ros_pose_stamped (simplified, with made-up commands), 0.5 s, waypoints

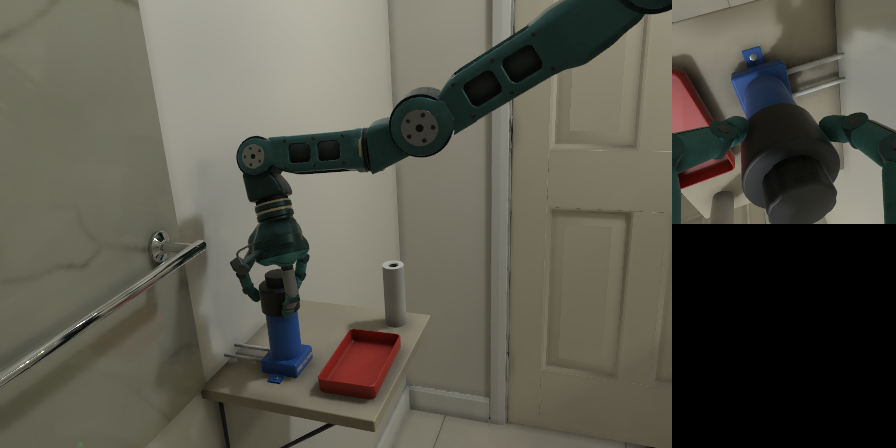R 617 85 141, 19 -18 -97, 69 -67 26, 61, tips 0 -38 152, 33 19 152, -34 20 152. Base. Camera 124 935 618, 38 -86 -34, -92 -38 -8
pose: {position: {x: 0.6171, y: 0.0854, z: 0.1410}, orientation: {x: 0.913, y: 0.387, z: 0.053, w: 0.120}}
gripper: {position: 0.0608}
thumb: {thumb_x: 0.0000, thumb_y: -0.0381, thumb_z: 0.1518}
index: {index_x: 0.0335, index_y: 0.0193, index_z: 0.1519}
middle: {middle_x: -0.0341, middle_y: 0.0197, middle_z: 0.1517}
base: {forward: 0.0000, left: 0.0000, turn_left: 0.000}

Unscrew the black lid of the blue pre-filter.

pose: {position: {x: 0.6174, y: 0.0828, z: 0.1421}, orientation: {x: 0.547, y: 0.827, z: 0.108, w: 0.074}}
gripper: {position: 0.0458}
thumb: {thumb_x: 0.0000, thumb_y: -0.0118, thumb_z: 0.1426}
index: {index_x: 0.0004, index_y: 0.0003, index_z: 0.1359}
middle: {middle_x: -0.0010, middle_y: 0.0006, middle_z: 0.1367}
base: {forward: -0.0001, left: 0.0000, turn_left: 0.000}
